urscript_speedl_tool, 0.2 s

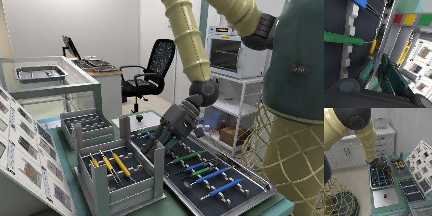R -17 332 527, -63 67 -39, -57 -74 -35, 12. Camera 375, 1 35 94, 100 -3 0

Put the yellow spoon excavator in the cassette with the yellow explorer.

speedl(in_tool([0.000, -0.017, -0.026, 0.00, 0.00, 0.00]), a=5)
rq_move(227)
